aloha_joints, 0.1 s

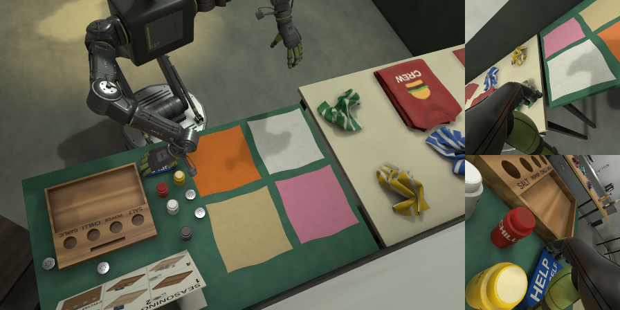R joints 104 27 -123 74 96 -105 142, 505 -284 12, -17 3 -99, -25 -97 1, 96, tips 15 -13 122, 21 108 123, 4 108 125, -13 106 122, -28 102 103. L joints 101 76 -69 118 82 -89 41, 430 330 206, 0 0 -100, -100 0 0, 96, tips 15 12 123, 21 -106 124, 4 -106 125, -13 -107 122, -28 -104 102. Torso joints 284. Base. Camera 1006 -482 1216, -29 34 -89, 59 80 11
[1.769, 1.319, -1.212, 2.058, 1.440, -1.556, 0.721, 1.00, 0.015, 0.012, 0.123, 0.021, -0.106, 0.124, 0.004, -0.106, 0.125, -0.013, -0.107, 0.122, -0.028, -0.104, 0.102, 1.819, 0.472, -2.141, 1.295, 1.670, -1.835, 2.476, 1.00, 0.015, -0.013, 0.122, 0.021, 0.108, 0.123, 0.004, 0.108, 0.125, -0.013, 0.106, 0.122, -0.028, 0.102, 0.103, 0.284, 0.000, 0.000, 0.000]

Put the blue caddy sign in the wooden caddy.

[1.769, 1.320, -1.211, 2.059, 1.440, -1.556, 0.721, 1.00, 0.015, 0.012, 0.123, 0.021, -0.106, 0.124, 0.004, -0.106, 0.125, -0.013, -0.107, 0.122, -0.028, -0.104, 0.102, 1.826, 0.474, -2.137, 1.297, 1.674, -1.842, 2.475, 0.94, 0.015, 0.006, 0.125, 0.021, 0.097, 0.126, 0.004, 0.100, 0.126, -0.012, 0.102, 0.123, -0.028, 0.102, 0.104, 0.284, 0.000, 0.000, 0.000]
